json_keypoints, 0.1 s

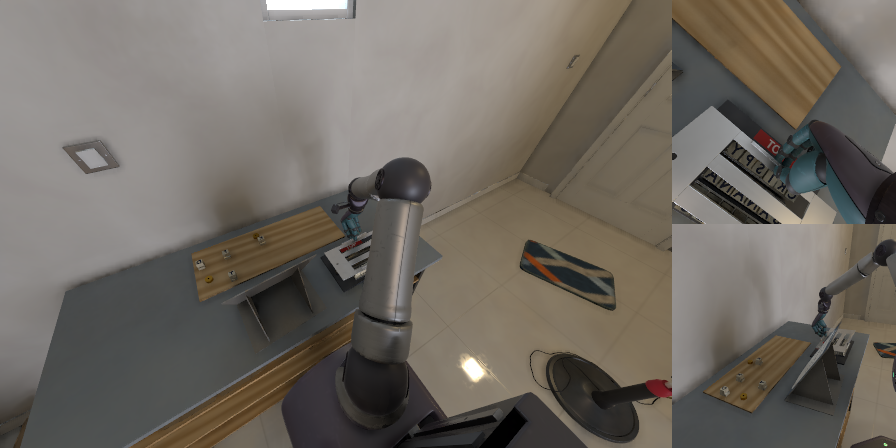R 511 -270 829, -50 -4 -87, 86 8 -50, 1, tips 15 37 124, 22 54 125, 5 53 126, -12 48 120, -28 51 109. Base. Head -31 44. Camera 13 110 1519, 61 -36 -70, -51 -86 0
{"arm": {"points": [570.4, -265.4, 932.4, 501.5, -271.1, 833.8, 519.6, -269.5, 823.3], "thumb": [15.0, 37.3, 123.5], "index": [21.5, 53.8, 125.3], "middle": [5.1, 53.0, 125.5], "ring": [-11.8, 48.3, 119.6], "little": [-27.8, 51.0, 109.5]}, "base": [0.0, 0.0, 0.000], "head": [-0.537, 0.776]}

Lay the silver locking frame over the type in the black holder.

{"arm": {"points": [562.6, -265.0, 936.9, 500.8, -270.1, 833.6, 518.7, -268.3, 824.8], "thumb": [14.4, 75.1, 101.7], "index": [19.4, 34.9, 116.3], "middle": [5.0, 43.3, 120.0], "ring": [-10.6, 42.6, 117.3], "little": [-27.7, 50.9, 109.5]}, "base": [0.0, 0.2, 0.000]}
